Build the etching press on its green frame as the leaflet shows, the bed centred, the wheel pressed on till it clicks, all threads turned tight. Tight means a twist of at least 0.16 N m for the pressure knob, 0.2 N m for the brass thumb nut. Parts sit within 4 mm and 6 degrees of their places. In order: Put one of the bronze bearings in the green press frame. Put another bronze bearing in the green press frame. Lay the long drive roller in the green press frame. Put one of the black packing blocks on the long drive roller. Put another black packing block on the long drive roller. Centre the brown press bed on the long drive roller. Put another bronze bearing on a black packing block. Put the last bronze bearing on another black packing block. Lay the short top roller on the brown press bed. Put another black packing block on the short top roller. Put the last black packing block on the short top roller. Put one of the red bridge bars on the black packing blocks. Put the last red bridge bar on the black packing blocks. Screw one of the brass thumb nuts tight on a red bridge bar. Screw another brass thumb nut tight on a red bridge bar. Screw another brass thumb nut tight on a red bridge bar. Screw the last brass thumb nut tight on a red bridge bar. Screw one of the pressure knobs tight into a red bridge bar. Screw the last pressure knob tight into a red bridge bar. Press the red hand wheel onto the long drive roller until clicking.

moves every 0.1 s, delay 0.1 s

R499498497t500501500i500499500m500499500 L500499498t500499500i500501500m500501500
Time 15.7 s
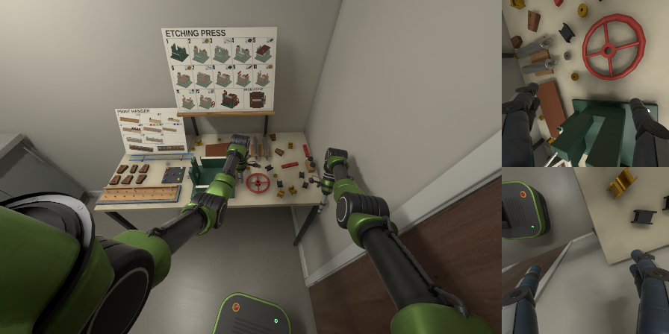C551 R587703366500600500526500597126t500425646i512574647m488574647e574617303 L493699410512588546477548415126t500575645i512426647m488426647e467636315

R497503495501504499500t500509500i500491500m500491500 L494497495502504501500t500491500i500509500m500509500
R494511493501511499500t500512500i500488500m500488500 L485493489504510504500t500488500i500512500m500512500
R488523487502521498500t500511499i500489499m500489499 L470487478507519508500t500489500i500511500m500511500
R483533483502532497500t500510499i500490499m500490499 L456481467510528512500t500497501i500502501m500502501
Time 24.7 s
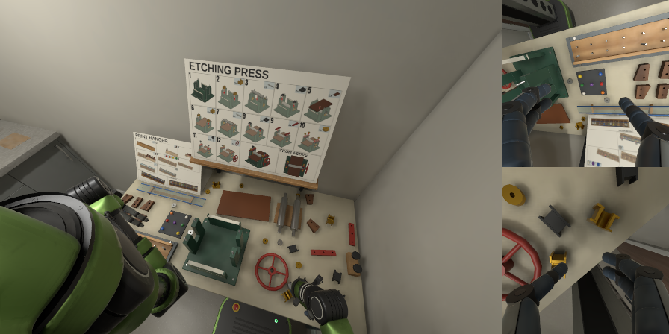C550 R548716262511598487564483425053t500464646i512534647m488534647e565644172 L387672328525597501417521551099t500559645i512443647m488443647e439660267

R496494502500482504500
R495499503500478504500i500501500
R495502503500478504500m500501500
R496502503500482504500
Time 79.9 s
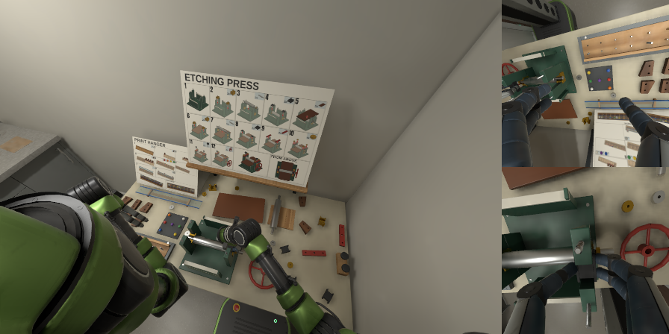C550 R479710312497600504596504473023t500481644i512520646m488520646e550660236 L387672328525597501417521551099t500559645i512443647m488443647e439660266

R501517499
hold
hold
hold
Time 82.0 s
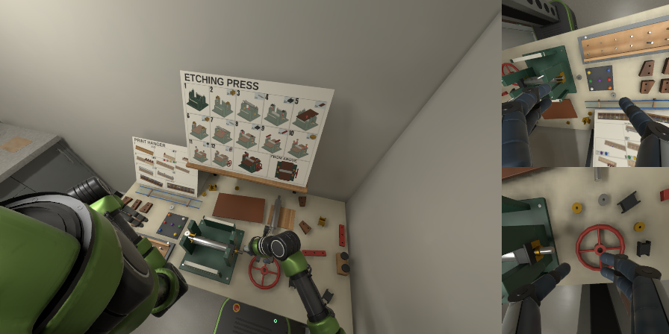C550 R512708299497600503596503474043t500470645i512530647m488530646e562660216 L387672328525597501417521551099t500559645i512443647m488443647e439660266

R567536468
R566537469499499498500
R563537470499498498500
R557536472
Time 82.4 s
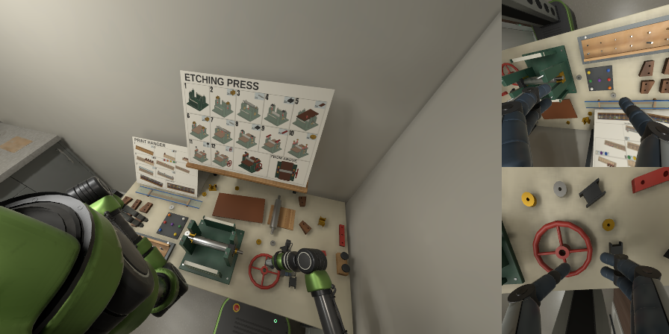C550 R534720289498600501597502475043t500470645i512530647m488530646e561657200 L387672328525597501417521551099t500559645i512443647m488443647e439660267

R543532478
R529526486
R516517492
hold
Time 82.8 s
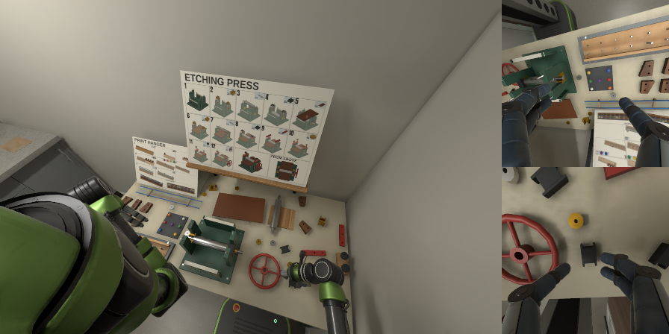C550 R547730283499600501597501477043t500470645i512530647m488530646e554656195 L387672328525597501417521551099t500559645i512443647m488443647e439660267

hold
hold
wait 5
R500500500
hold
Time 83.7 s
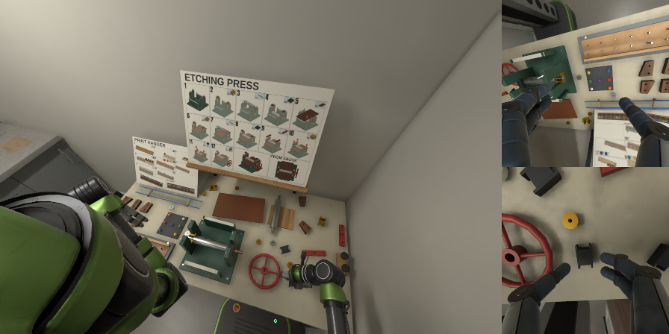C550 R548731282500600501597500477043t500470645i512530647m488530646e553656195 L387672328525597501417521551099t500559645i512443647m488443647e439660267

hold
R501500500
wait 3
R500510499
R499520498500499500500
R499526498
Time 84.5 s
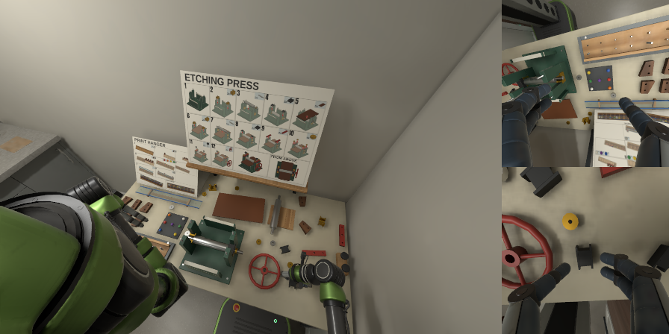C550 R548732283500600501597500477043t500470645i512530647m488530646e553656195 L387672328525597501417521551099t500559645i512443647m488443647e439660267

R500524498
R500516500
R500508499500500500500
R500503499
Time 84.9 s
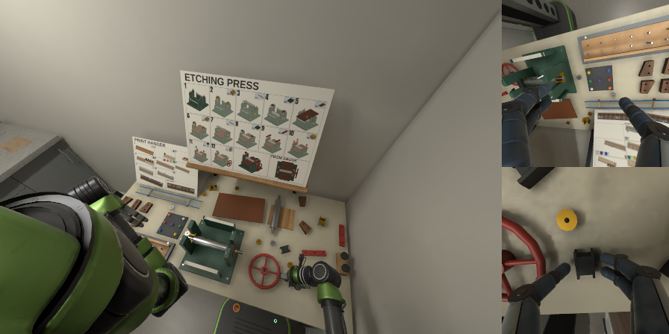C550 R548740282500600500597500477043t500470645i512530647m488530646e553656197 L387672328525597501417521551099t500559645i512443647m488443647e439660267

hold
hold
hold
Rt500508500i500492500m500492500
R501500499500501500500t500511500i500488500m500488500
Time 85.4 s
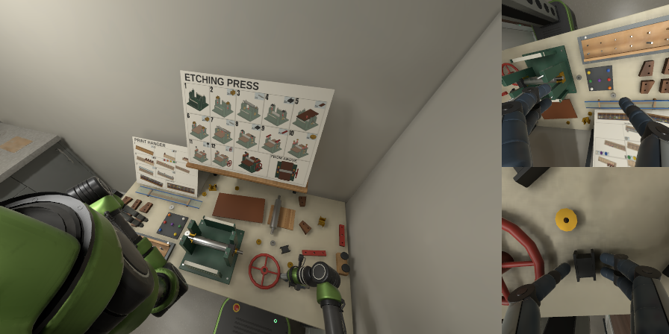C550 R548740282500600500597500477042t500470645i512529647m488529646e553657198 L387672328525597501417521551099t500559645i512443647m488443647e439660267

Rt500511500i500488500m500488500
R500500499500500500500t500507498i500494498m500494498
Rt500518493i500486495m500487495
R500500499500500500500t500529485i500478490m500478490
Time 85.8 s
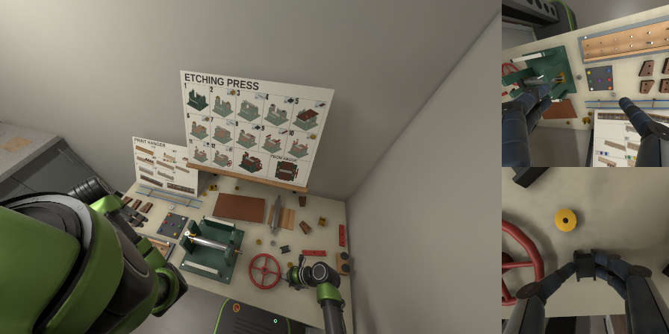C550 R548740282500600500597500477025t500479645i512521647m488521646e553657197 L387672328525597501417521551099t500559645i512443647m488443647e439660267

Rt500530483i500475489m500476489
R500497500500500500500t500530484i500474489m500474489
R498488500t500529485
R494477502
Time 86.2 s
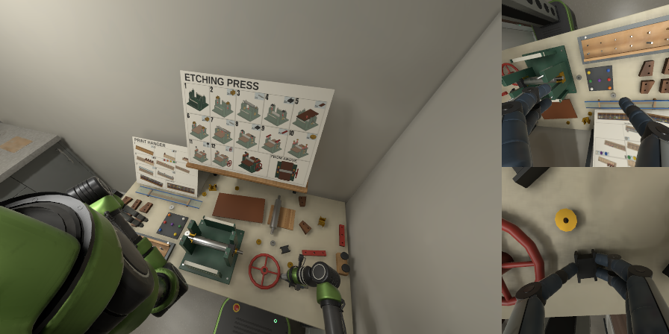C550 R548740282500600500597500477022t500481643i512521646m488521646e553657197 L387672328525597501417521551099t500559645i512443647m488443647e439660267

R481466508
R467458515
R452454522500501500500
R443452526
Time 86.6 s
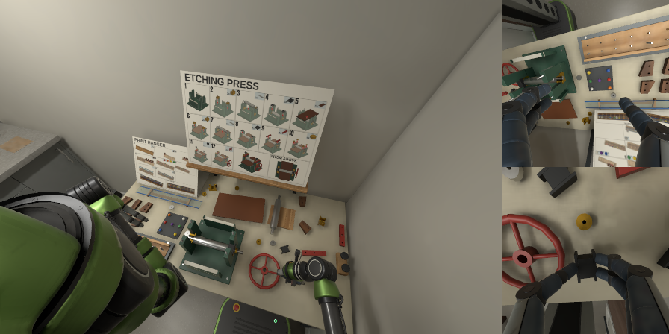C550 R541729286501600500597499477022t500481643i512521646m488521646e556656197 L387672328525597501417521551099t500559645i512443647m488443647e439660267

R437453528501502501500
R435453529
R433455529
R432455529501501501500
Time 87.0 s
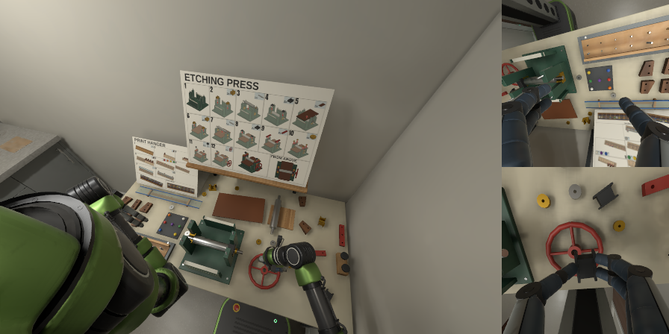C550 R521714295501600501597499475022t500481643i512521646m488521646e563659206 L387672328525597501417521551099t500559645i512443647m488443647e439660267

R431458529
R430460528500502500500t500528486i500473488
R428465528
R426469527
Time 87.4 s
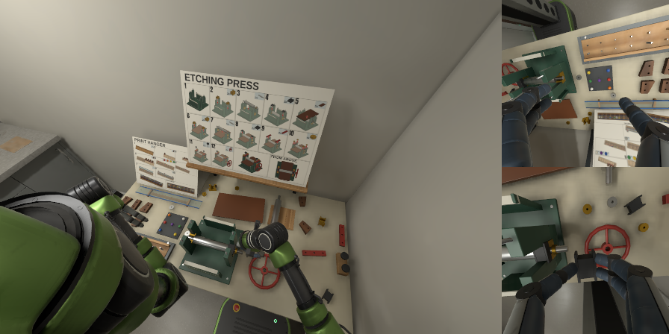C550 R499701305501600501597499474022t500481643i512520646m488521646e559661224 L387672328525597501417521551099t500559645i512443647m488443647e439660266

R424475525500501501500
R422480524
R420486522
R419491522
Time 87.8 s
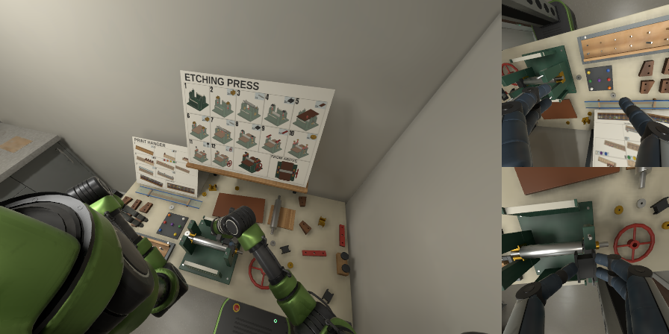C550 R474693314501600500596499473022t500481643i512520646m488521646e545659242 L387672328525597501417521551099t500559645i512443647m488443647e440660266

R418495520
R419498520
R426502518500499502500
R437505515
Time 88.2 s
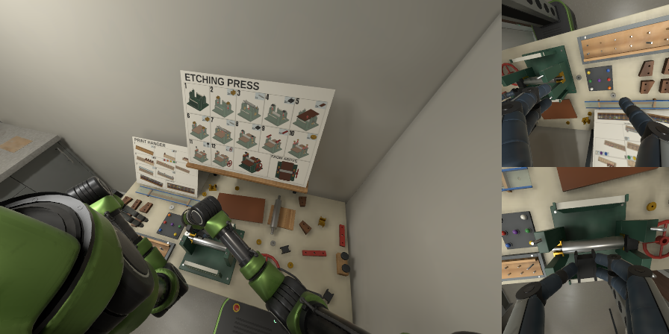C550 R447692321501600500596499473022t500481643i512520646m488521646e527651256 L387672328525597501417521551099t500559645i512443647m488443647e440660266

R457509510
R474511505
R490509502
hold
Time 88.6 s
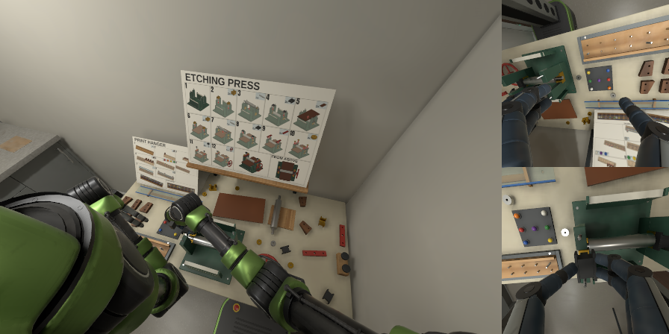C550 R433695324500600500596499474022t500481643i512520646m488521646e516642263 L387672328525597501417521551099t500559645i512443647m488443647e440660266

hold
R501500499
Rt500528487m500473488
hold
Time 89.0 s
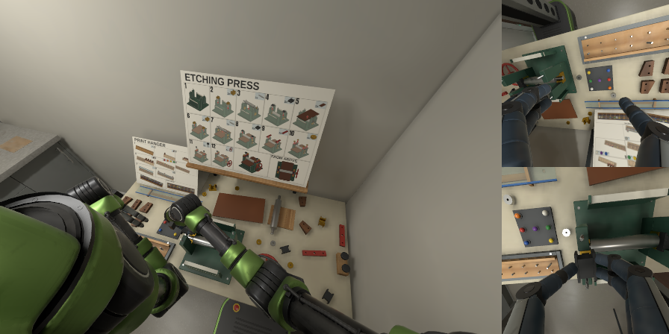C550 R432696325500600500596500474022t500481643i512520646m488521646e514641263 L387672328525597501417521551099t500559645i512443647m488443647e440660266

hold
hold
hold
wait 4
R500504498501500498500
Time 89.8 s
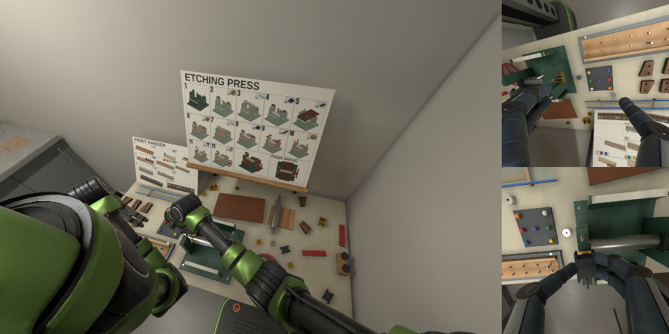C550 R432696325500600500596500474022t500481644i512520646m488520646e515642263 L387672328525597501417521551099t500559645i512443647m488443647e440660266

R499510497502500497500
R499513497502500497500
R500513497
hold
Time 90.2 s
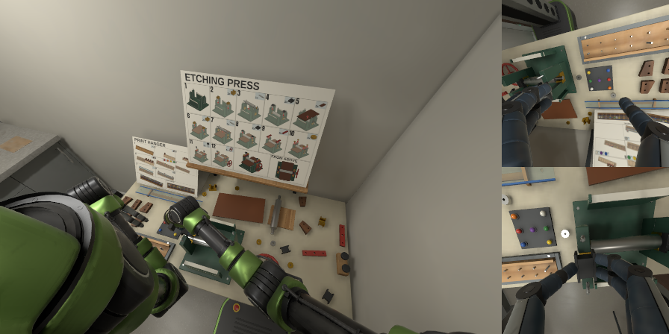C550 R431699324503600501596498474022t500481644i512520646m488520646e514641263 L387672328525597501417521551099t500559645i512443647m488443647e440660266

R501504499
hold
hold
hold
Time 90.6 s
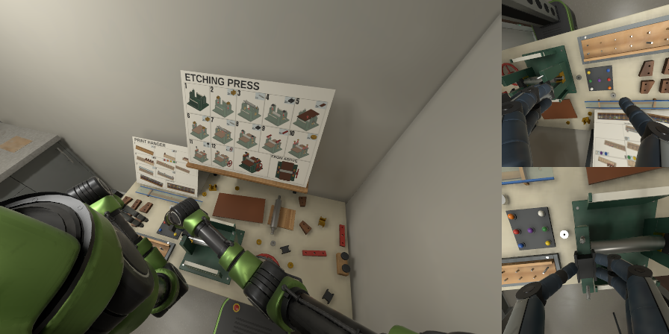C550 R431701324503600502596498474022t500481644i512520646m488520646e513641263 L387672328525597501417521551099t500559645i512443647m488443647e440660266

R501509498
R501519498
R501532498
R501537499
R501535499
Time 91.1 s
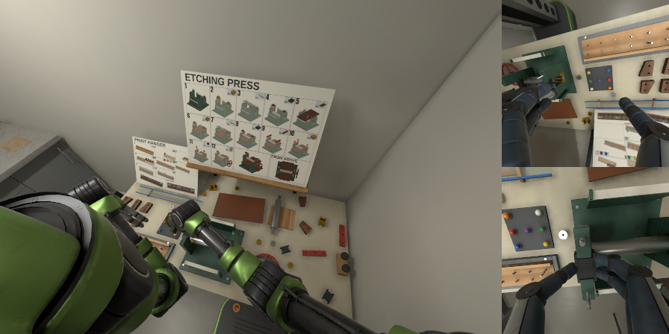C550 R431706324503600502596498474022t500481644i512520646m488520646e513641263 L387672328525597501417521551099t500559645i512443647m488443647e440660266

R501527499
R501516499
hold
hold
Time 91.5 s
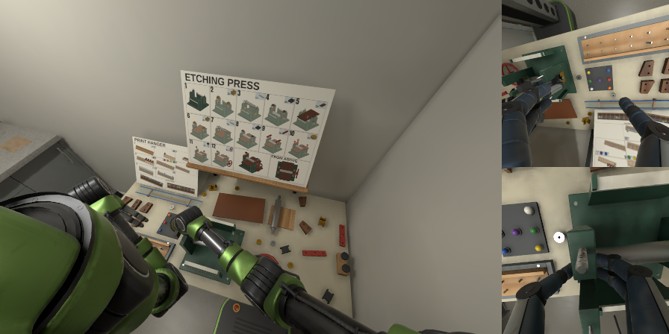C550 R431716324503600502596498474022t500481644i512520646m488520646e512639265 L387672328525597501417521551099t500559645i512443647m488443647e440660266

hold
hold
R501499499500501500500t500515495i500485495m500486495
R501497499t500501500i500499500m500499500
R501487499t500499500i500501500m500501500
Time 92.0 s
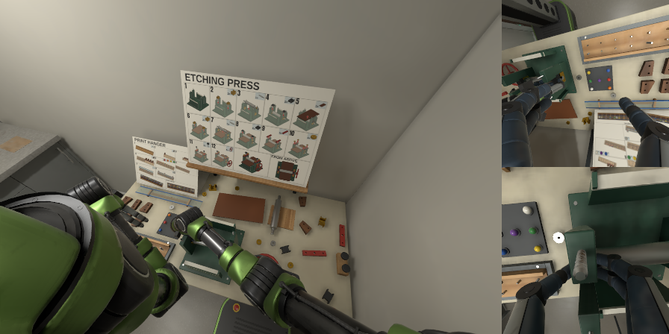C550 R431716324503600502596498473023t500480644i512520646m488520646e511639265 L387672328525597501417521551099t500559645i512443647m488443647e440660266

R501475498t500498499i500503500m500503500 L502500499
R501462498t500497500i500503500m500503500 L511503502501503501500
R503454497500498500500t500493500i500508500m500507500 L523507506502506501500
R512454496502494499500t500493501i500506500 L540514512504511502500
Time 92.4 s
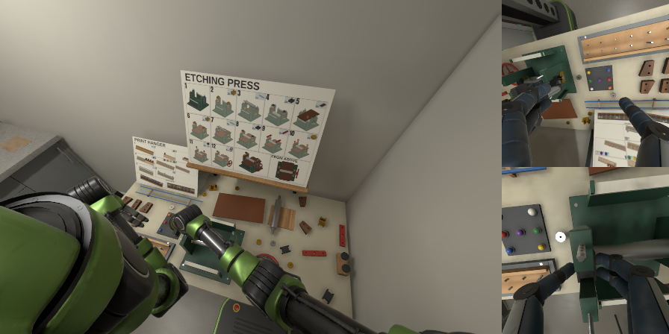C550 R432710324503600502596498473029t500477644i512523647m488523646e513640264 L388672328525597501417521552099t500559645i512443647m488443647e441660266

R525460493503489499500t500494501 L553519517505515503500
R545467489506480498500i500502500 L564524521506518504500
R562471486508472498500m500501500 L569526523506520505500
R575477484509466497500 L572528524506520504500
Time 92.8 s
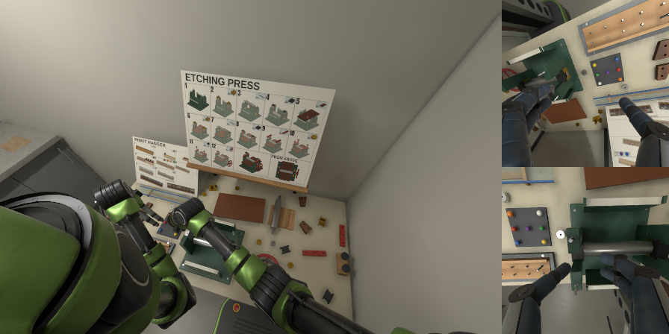C550 R438697323503600505599498483042t500470645i512529647m488529646e519645260 L403678333522597502425516564099t500559645i512442647m488442647e449661259

R581483484510462496500 L572529525507521504500
R584492485511460494500 L570531527507521504500
R584500486512459493500 L569533528507522504500
R584510488512459491500 L567535530506521505500
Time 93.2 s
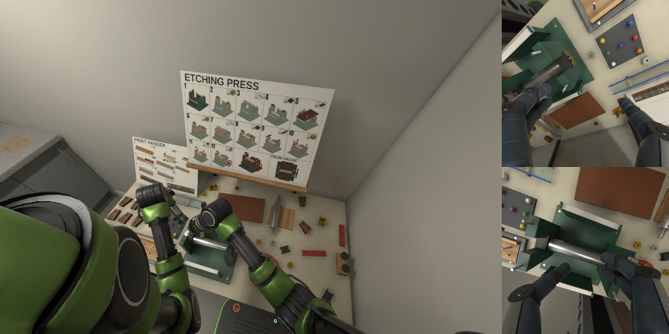C550 R462690319502598518597494522043t500470645i512530647m488530646e535655251 L425687342517598504442507581099t500559645i512442647m488442647e453661250

R583517490512459490500 L566536531506522505500
R582525492512460489500 L564537533506522505500
R581530493512460488500 L563538534506522505500
R580534494512461487500 L562540534506522505500
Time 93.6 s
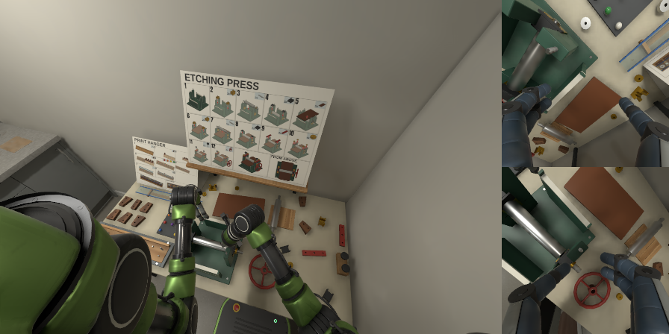C550 R489694316499594533576479561043t500470645i512530647m488530646e549660239 L446699352513599505463500593099t500559645i512442647m488442647e452661248

R579536495512461486500 L561542533506522505500
R579536495511461485500 L560544532506522505500
R579534496510461483500 L558546531506522506500
R580531496508461482500 L555546528505521506500
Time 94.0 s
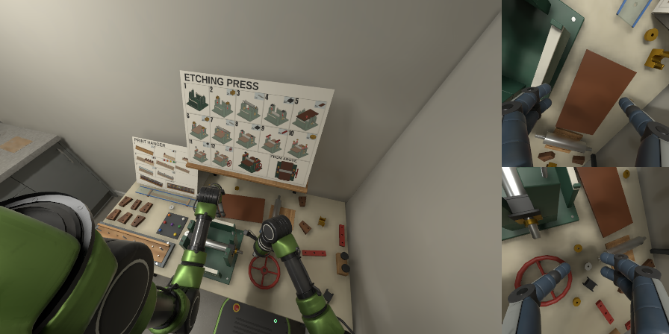C550 R515705315495589545540461583043t500470645i512530647m488530646e557661226 L466713364508599508487493599099t500559645i512442647m488442647e451661256

R581528497506461481500 L550545525505519505500
R583523498502461480500 L538538518504515504500
R584518499498460479500 L525530512503510502500
R585511500493460479500 L513518506
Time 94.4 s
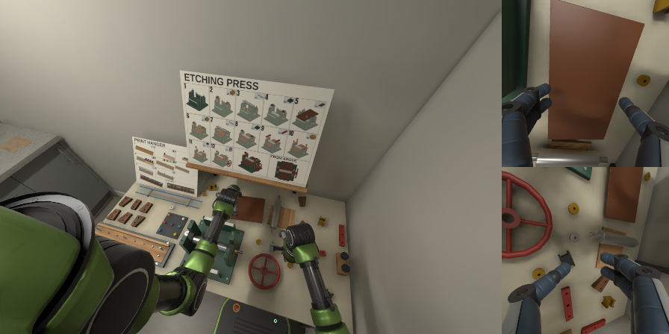C550 R540714315491587549493450587043t500470645i512530647m488530646e559661218 L482728372503599512510488599099t500559645i512442647m488442647e454660266

R584505501489459480500 L505509502501502500500
R584499503485459482500
R583496504482459484500
R580493504480461487500
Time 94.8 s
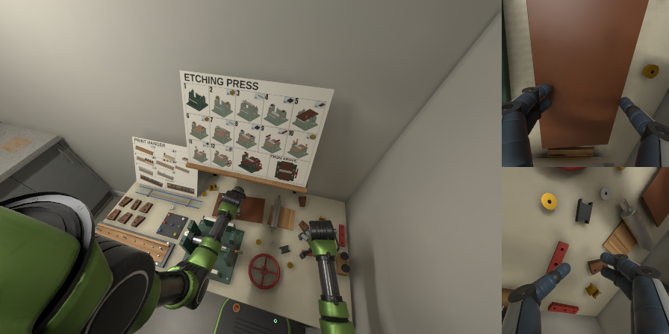C550 R568717316490593536446464576043t500470645i512530647m488530646e557661222 L485733374503599513515487598099t500559645i512442647m488442647e455660269

R574491503480464490500
R560491503483470493500
R544493502487478495500
R526496500492487496500
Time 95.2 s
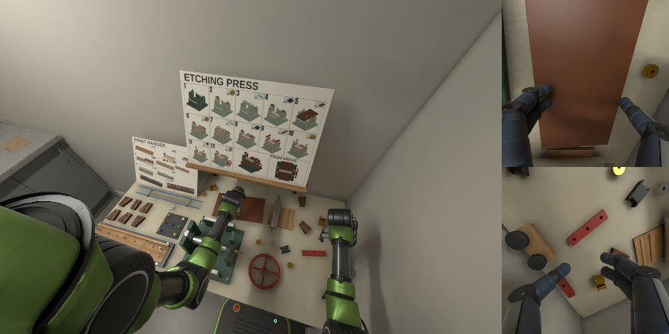C550 R591715316490599512416485552043t500470645i512530647m488530646e560661235 L485733374503599513515486598099t500559645i512442647m488442647e455660269

R513498500
R504499499
R501499499499499499500
hold
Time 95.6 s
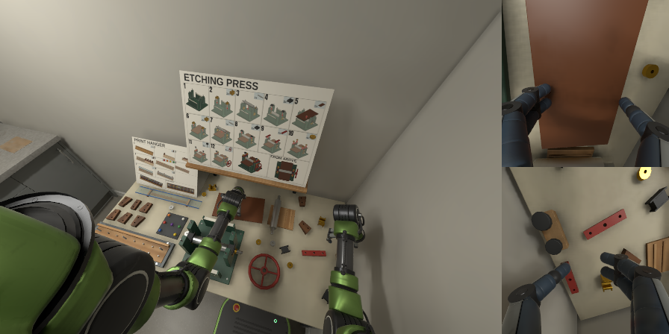C550 R598714316492600504410491543043t500470645i512530647m488530646e561660239 L485733374503599513515486598099t500559645i512442647m488442647e455660268

hold
hold
hold
hold
R498499500
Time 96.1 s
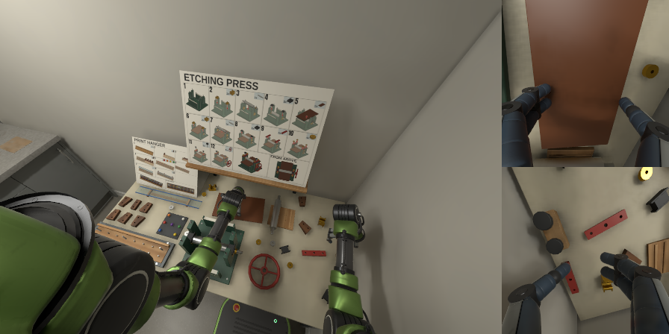C550 R598714316493600503410492542043t500470645i512530647m488530646e561660239 L485733374503599513515486598099t500559645i512442647m488442647e455660269

R498500500
hold
hold
hold
Li500499500m500499500
